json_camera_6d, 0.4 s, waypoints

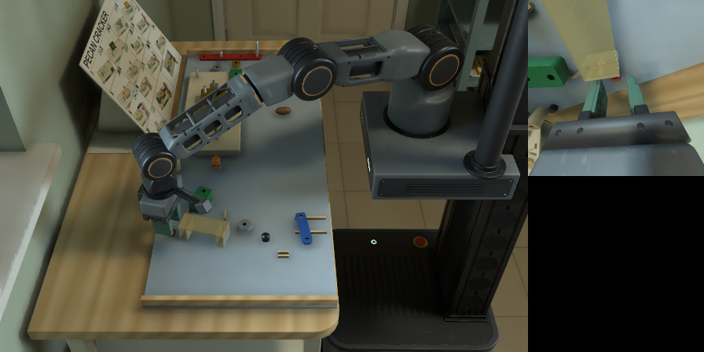R -204 97 1305, 2 72 70, -27 68 -68, 33. Base. Camera 1025, -2 -72 -70
{"arm": {"position": [-0.204, 0.097, 1.305], "rotation": [0.963, 0.170, -0.208, -0.267, 0.678, -0.685], "gripper": 0.033}, "base": [0.000, 0.000, 0.000]}

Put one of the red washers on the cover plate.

{"arm": {"position": [-0.206, 0.112, 1.322], "rotation": [0.963, 0.173, -0.205, -0.268, 0.672, -0.690], "gripper": 0.033}, "base": [0.000, 0.000, 0.001]}
